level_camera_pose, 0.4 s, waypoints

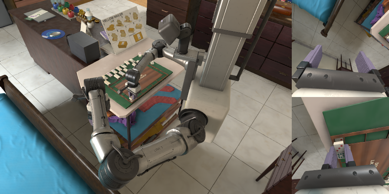R -53 963 941, 0 100 0, -75 0 66, 23. L -179 707 565, 0 100 0, 32 0 95, 94. Base. Camera 1010, 2 72 70, 100 -3 0
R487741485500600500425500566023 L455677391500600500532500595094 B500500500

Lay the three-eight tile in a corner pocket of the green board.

R487743485500600500425500566018 B500499500
